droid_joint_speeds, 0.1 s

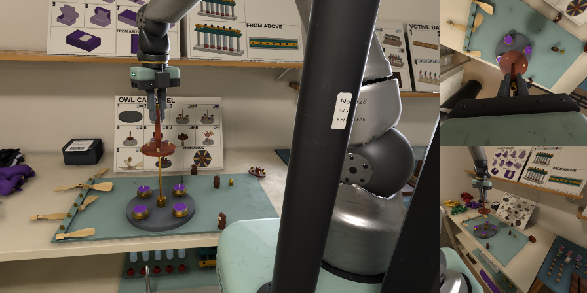R joints -34 21 9 99 -4 60 14, 416 332 1100, 0 0 -100, 50 -86 0, 14. Torso joints 580. Camera -304 291 1295, 92 -17 -36, -16 -99 4

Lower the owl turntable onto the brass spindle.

[-0.01, 0.12, -0.01, 0.17, -0.03, -0.29, 0.03, 0.91, 0.000]
